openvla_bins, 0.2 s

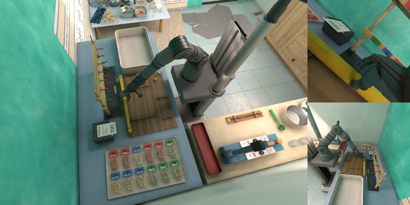R -201 -13 1042, -10 53 84, -96 15 -21, 32, tips 12 17 104, 18 62 105, 3 62 105. Base. Camera 1001, 3 -44 -90

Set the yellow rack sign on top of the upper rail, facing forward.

128 131 134 128 128 128 102 128 128 128 128 128 128 128 128 128 128 128 128
